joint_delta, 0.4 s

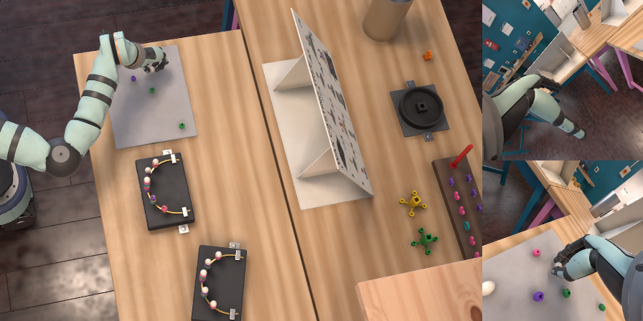R joints 76 56 -51 97 78 -89 77, 634 -182 28, 0 0 -100, 100 7 0, 7, tips 13 29 104, 20 47 106, 6 50 105. L joints 109 75 -45 104 131 -128 99, 514 226 314, 0 0 -100, -100 0 0, 81, tips 13 10 103, 18 -89 104, 3 -90 105. Torso joints 161. Base. Camera 340 -1145 1874, 21 32 -92, 93 -34 9

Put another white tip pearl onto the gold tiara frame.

R494625553551605492445493t501509497i499496498m500495498 L500500500500500500500500
